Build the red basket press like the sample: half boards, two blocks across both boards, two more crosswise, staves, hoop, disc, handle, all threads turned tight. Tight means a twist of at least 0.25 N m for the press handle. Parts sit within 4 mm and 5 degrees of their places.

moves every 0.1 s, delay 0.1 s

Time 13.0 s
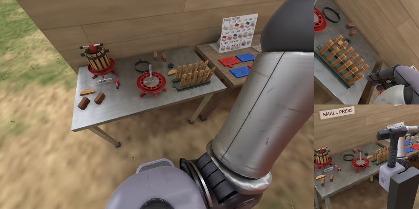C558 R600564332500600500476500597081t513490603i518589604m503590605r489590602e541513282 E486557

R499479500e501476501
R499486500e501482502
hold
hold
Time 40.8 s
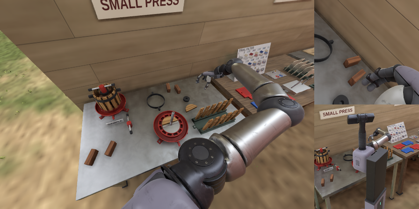C553 R568616378483598488454503589057t513505605i520574606m505574605r492534555e585564290 E460552

R498554500
R499562500500501500500
R499564499
R499563499
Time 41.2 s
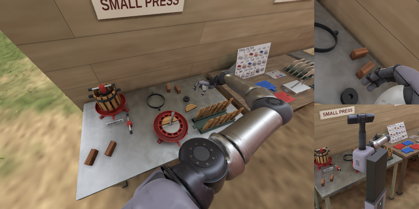C553 R568635378483598487454503589057t513505605i520574606m505574605r492534555e583568293 E460552

R499560499500500500500
R499549500
R499536500
R499520499
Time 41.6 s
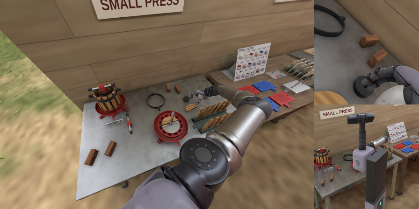C553 R568656378482598487454503589057t513505605i520574606m505574605r492534555e579575300 E460552

hold
hold
hold
hold
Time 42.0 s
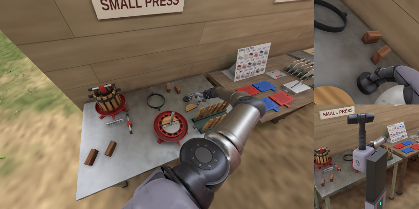C553 R568659378483598487454503589057t513505605i520574606m505574605r492534555e577576302 E460552

hold
R499508500
R499517501500499500500
R499525502500498499500
R498526502
R498524500
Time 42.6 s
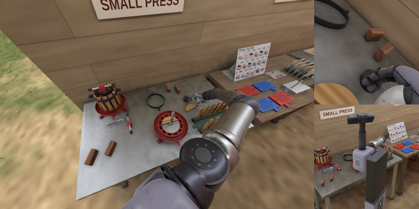C553 R568664378483598487453503588057t513505605i520574606m505574605r492534555e574578306 E460552

R499521499t500502500i500497500m500496500
R499513499t500503500i500496500m500495500
R500507499m500495500
R499501499t500503500i500496500m500495500
